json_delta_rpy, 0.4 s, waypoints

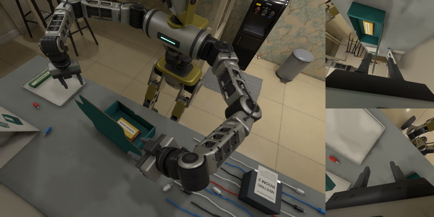R 462 -278 967, 0 0 -100, -86 51 0, 57. L 556 195 1091, -3 -77 -64, 100 -3 -1, 46. Base. Camera 684 328 1579, -49 -26 -83, -57 82 8

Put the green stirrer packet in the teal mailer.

{"right": {"position": {"x": 14.8, "y": -101.2, "z": -7.3}, "rotation": {"roll": -0.1, "pitch": -0.1, "yaw": -18.6}}, "base": {"forward": 0.0, "left": 0.1, "turn_left": 0.0}}
